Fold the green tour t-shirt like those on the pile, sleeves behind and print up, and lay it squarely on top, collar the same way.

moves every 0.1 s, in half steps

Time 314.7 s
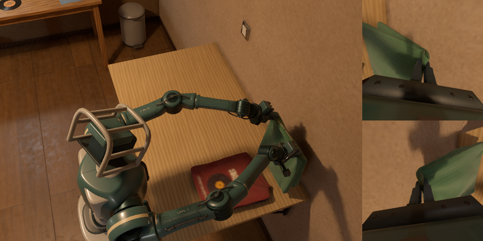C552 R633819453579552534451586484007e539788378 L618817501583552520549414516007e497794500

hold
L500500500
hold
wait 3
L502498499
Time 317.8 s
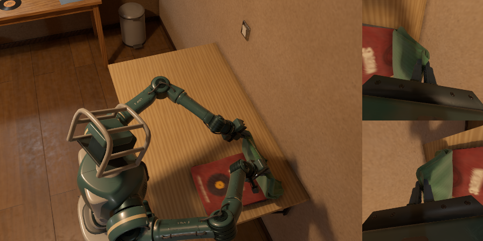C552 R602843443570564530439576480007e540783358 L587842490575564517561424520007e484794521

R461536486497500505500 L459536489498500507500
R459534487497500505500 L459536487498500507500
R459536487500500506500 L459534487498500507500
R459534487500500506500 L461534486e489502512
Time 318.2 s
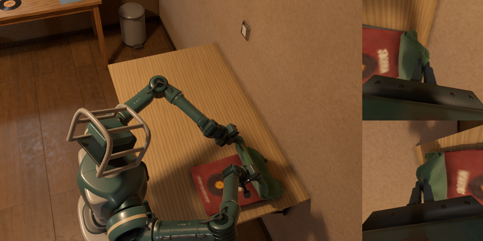C552 R593851440567568530436574479007e540784356 L578849488572568516564427521007e481796524

R461536486497500505500 L459534487499500504500
R461536488497500505500 L459534487497500505500
R461538488497500505500 L461536486498500507500
R461536488499500504500 L461538486
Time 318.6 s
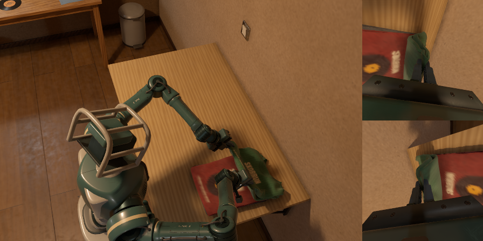C552 R585858437565570529433571478007e541786354 L570857485569570515567429522007e479798526

R459536487500500506500 L461536486499500504500
R461536486498502507500 L459536489498500507500
R461534486e502508499 L459536487498500507500
R461534488497500505500e502508499 L461534486497500505500
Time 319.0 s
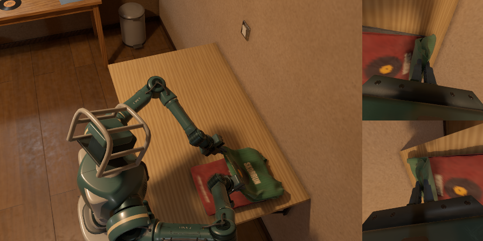C552 R577866434563573527431568478007e541789352 L561864482567573515569432523007e478801528

R459536489e502512501 L461534486499500504500
R459536487497500505500 L459536489500500506500
R459536487498500507500 L459536487498500507500
R461534488 L459534487
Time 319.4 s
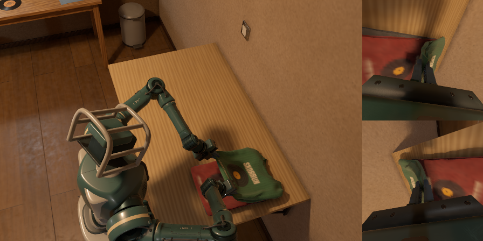C552 R568873432560576527428565476007e542792352 L553872479564576514572435524007e476804529

R461536486499500504500 L461534486497500505500
R461534486497500505500 L461534486498500507500e497512503
R459536487498500507500 L459534487e497512503
R459536487498500507500 L459534487499500504500e497514503
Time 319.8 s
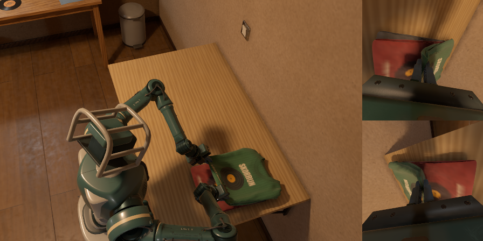C552 R560881429557578526426562476007e542796352 L545879477562578513574437524007e476808530

R459534487 L459536487498500507500e498518501
R459532489499500504500 L459532487498500507500
R461532486498500507500 L459532487500500506500
R465526487 L463526488499500504500
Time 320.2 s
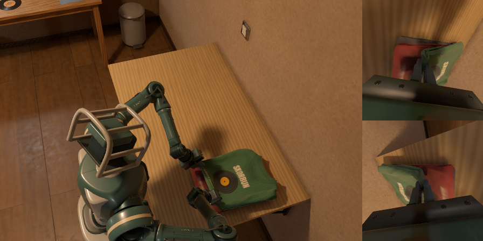C552 R552887426554580525423559475007e543801352 L536886474558580512576440525007e475812530

R470522490499500504500 L470522490499502504500
R473518493499500504500 L475518493497500505500
R479516493 L479514493
R486510496499500502500e500502508 L486510496499500502500
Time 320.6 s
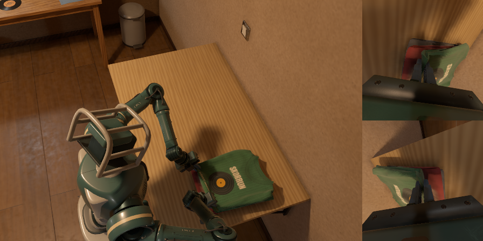C552 R547891425553581525422558475008e543804353 L532889472557581511577442526007e474814530

R491508496 L491508496
hold
hold
hold
R496504499500500500500 L496506499500500500500
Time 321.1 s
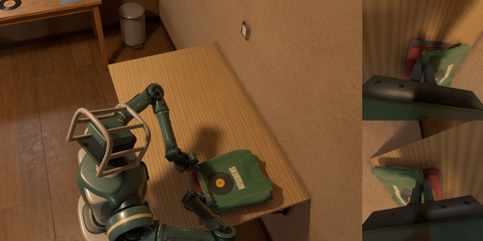C552 R546891424553582524422558475008e543804353 L531890472557582511578442526007e474815530

R493508498501500498500 L493508498501500498500
R491512498501500498500 L491512496501500498500
R491512496499500498500 L491512496501500498500
R493510498 L493510498
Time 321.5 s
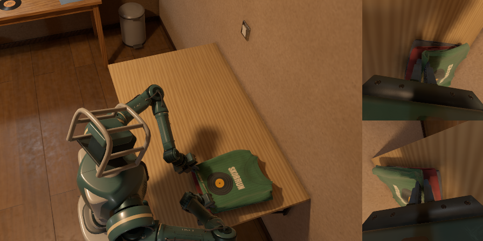C552 R545892424555579525424560476008e543806354 L530891472559579512576440525008e474817530

R495510497
L496506499
hold
R496508499499500502512 L496506499499500502512
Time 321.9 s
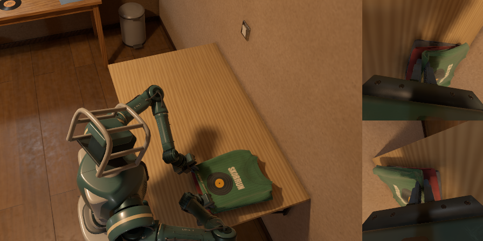C552 R545892424556579525425561476010e543807354 L530891472560579512575439525008e474817530

R495506497 L496504499
R496502499499500502519 L496502499499500502520
R498500499 L496498501
R495500497 L496496499
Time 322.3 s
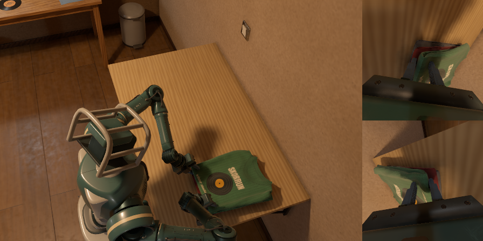C552 R545892424556579525425561475031e543806354 L528891472559580512576440525032e474817530

R491498496 L498490499
R491496496 L495490497
R491494496 L493492498
R491492498 L493492498500500500503
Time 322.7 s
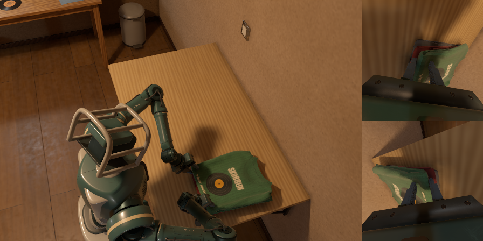C552 R543891423555580525424560475033e543806354 L527890471559580512576440525032e473817530

R489486497501500502503 L488486495
R482480495501500502505 L479480493501500502503e502484501
R474470491499500502500 L473472493499500504500
R470462490499500504503e498470494 L473464491499500504500
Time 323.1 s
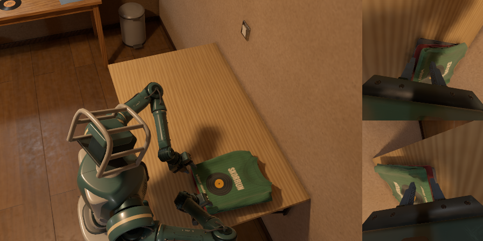C552 R538886422553581524423559475041e543804353 L523885470558581511577441525037e473814531

R473452491498500507500 L475450493498500507500
R477444492498500507508 L476442495496500509511
R483436490497500511500 L479436500497500511500
R486430487496500514509 L482430503498500513511
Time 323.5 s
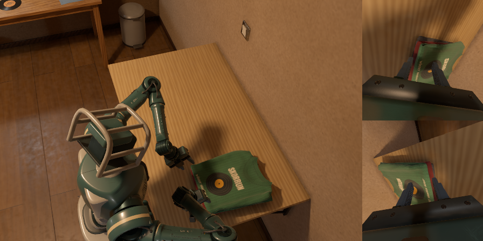C552 R534876420549584523420554474049e542795349 L518874469553584510580446526048e471807533

R490426486496500514500e479436464 L487426506496500514500
R494426487495500512509 L490426507495500512509
R502428491497500511500 L496428509497500511500
R506430492497500511509 L501430510498500509509e477452507
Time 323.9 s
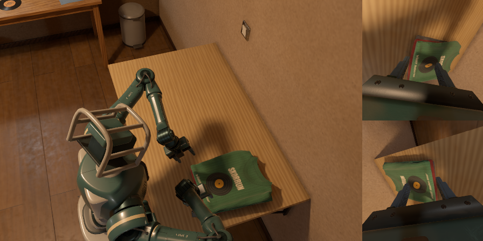C552 R533860417542588521416546473066e537783341 L516859470546589507584454528066e466796536

R510430493496500509500 L506430513498500509500
R513430494498500507509 L508430514498500507509
R517430495498500507500 L511430516498500507500
R519432494498500507509e476472474 L515432516498500507509
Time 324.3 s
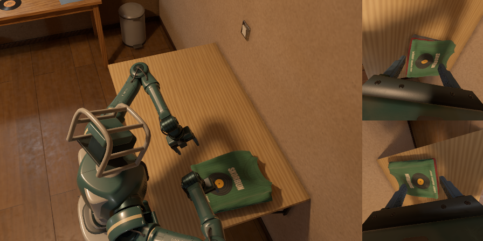C552 R536845416536591519413541472084e532777334 L517844473541591506587459528083e461788537

R520440496 L517440516
R520450498499500502509 L515450515499500504509
R518460499499500502500 L514460513
R516468497499500502509 L513470511501498502509
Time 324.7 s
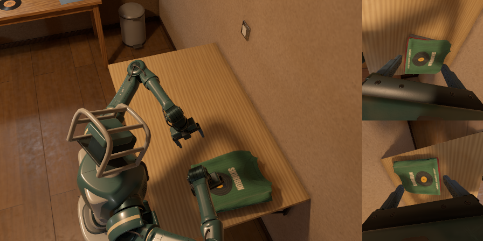C552 R540833415534592518412538471105e529773331 L521832476538592505588463528105e459785537

R510478499 L510478505
R506488500 L505486503500500500500
R504494501
R502498499
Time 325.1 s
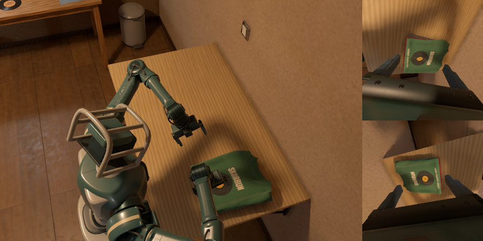C552 R542831415533593518412537471110e529772330 L522829477538593505588463529110e459784536

L501500502
hold
hold
hold
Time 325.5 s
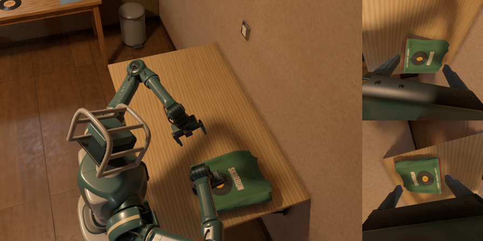C552 R542831415534592518412538471110e528772330 L522829477538593505588463529110e458784536

hold
hold
hold
hold
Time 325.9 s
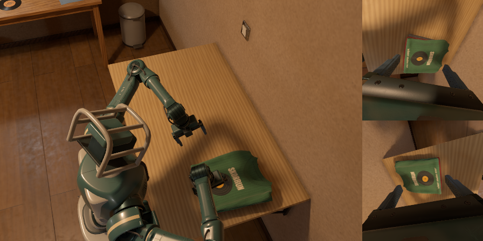C552 R542831415533592518412538471110e528772330 L522829477538592505588463529110e458784536

done
